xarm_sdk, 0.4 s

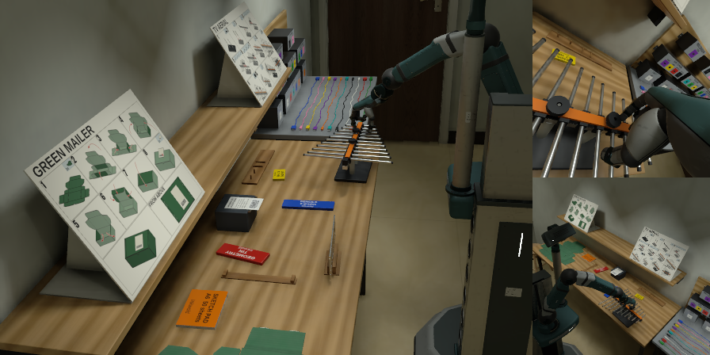R 343 504 163, 0 0 -100, 51 86 1, 33, tips 15 15 124, 15 83 125, 6 43 74. Base. Camera -1736 335 1025, 86 23 -45, 23 -97 -7
arm.set_servo_cartesian([342.6, 503.5, 163.2, 179.7, 0.0, 149.2])
arm.set_gripper_position(294)
arm.move_thumb(15.2, 14.9, 124.4)
arm.move_index(15.4, 82.8, 125.3)
arm.move_middle(6.5, 43.5, 74.1)
base.move(0.0, 0.0, 0.0)

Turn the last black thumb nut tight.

arm.set_servo_cartesian([324.3, 483.9, 162.8, 180.1, 0.2, 149.9])
arm.set_gripper_position(262)
arm.move_thumb(15.3, 14.9, 124.4)
arm.move_index(14.8, 75.0, 125.2)
arm.move_middle(6.5, 43.5, 74.2)
